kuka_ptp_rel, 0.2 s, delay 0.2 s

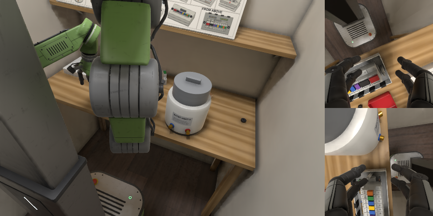R joints -24 -47 48 110 110 143 -33, 299 -161 913, 10 -20 -97, -99 6 -11, 58, tips 19 -37 146, 18 37 146, -18 37 147, -18 -37 146. L joints -31 -57 70 93 117 143 39, 280 109 917, -1 14 -99, 41 90 12, 84, tips 18 50 147, 18 -50 147, -18 -49 147, -18 50 147. Torso joints 776. Base. Camera -254 -379 1442, 70 20 -68, 35 -93 8

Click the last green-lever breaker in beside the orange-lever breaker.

R: PTP_REL {A1 -2.04, A2 6.28, A3 4.59, A4 -14.36, A5 -1.19, A6 -6.00, A7 -1.81}
R: GRIP(58.3)
L: PTP_REL {A1 9.35, A2 0.84, A3 -6.09, A4 6.29, A5 2.31, A6 -0.03, A7 -2.01}
